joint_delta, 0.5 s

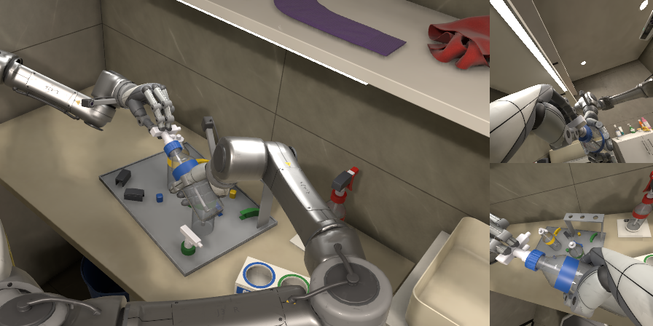R joints 84 53 -76 105 -75 53 -99, 494 36 251, -54 59 -60, 80 14 -58, 8, tips 17 38 130, 24 66 132, 6 59 130, -11 67 130. L joints 54 78 -73 114 29 49 63, 526 149 327, -10 -92 -38, -24 39 -89, 10, tips 16 -37 134, 25 -64 135, 7 -63 135, -11 -47 60. Torso joints 717. Base. Camera 29 -606 976, 55 55 -63, 75 -65 10

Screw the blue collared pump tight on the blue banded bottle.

R502501501499504502504492t499516496i499492499m500506503r500499500 L586383511278244826285490t493471487i498518493m499514493r500501500 T497 B500500500
